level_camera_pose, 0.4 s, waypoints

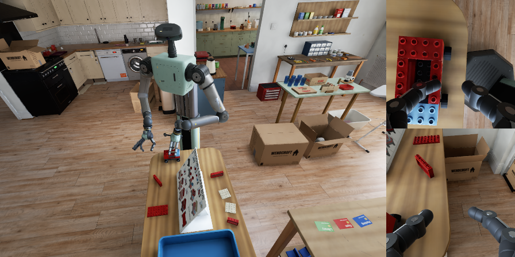R -389 964 994, 5 57 -82, -100 -3 -8, 47, tips 0 -33 144, 23 102 129, 0 31 146, -23 102 129. L -203 995 1053, -34 94 -4, -10 0 100, 27, tips 0 24 145, 23 -101 131, 0 -21 145, -23 -103 129. Base. Camera 1883, -2 61 79, 100 3 0
R403741498505557418400497492047t500500500i500500500m500500500r500500500 L449749513466594496490500600027t500500500i500500500m500500500r500500500 B500500500

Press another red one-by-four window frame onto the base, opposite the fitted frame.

L450752513466594497490500600031i500498498m500497502
